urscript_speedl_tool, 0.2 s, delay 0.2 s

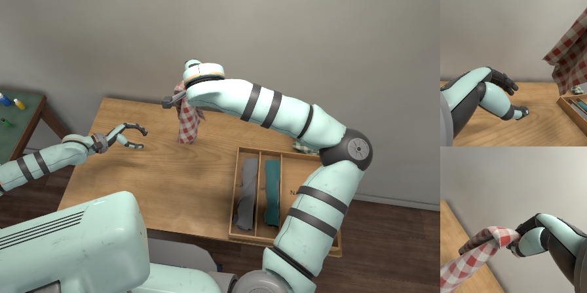R -48 564 471, -4 98 20, -17 -21 96, 0, tips 11 40 102, 17 47 105, 3 44 105. L -229 821 457, 87 48 -9, -11 1 -99, 36, tips 13 -15 105, 17 -64 105, 4 -63 105. Base. Camera 985, 3 88 47, 100 -3 0

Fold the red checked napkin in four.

speedl(in_tool([0.005, -0.001, -0.017, -0.04, -0.07, 0.36]), a=5) # right
rq_move(255) # right
set_thumb([0.000, 0.000, 0.000]) # right
set_index([0.000, 0.000, 0.000]) # right
set_middle([0.000, 0.000, 0.000]) # right
speedl(in_tool([0.018, 0.016, 0.023, 0.21, 0.24, -0.12]), a=5) # left
rq_move(143) # left
set_thumb([0.000, 0.000, 0.000]) # left
set_index([0.000, 0.000, 0.000]) # left
set_middle([0.000, 0.000, 0.000]) # left
set_base([0.000, 0.000, 0.00])
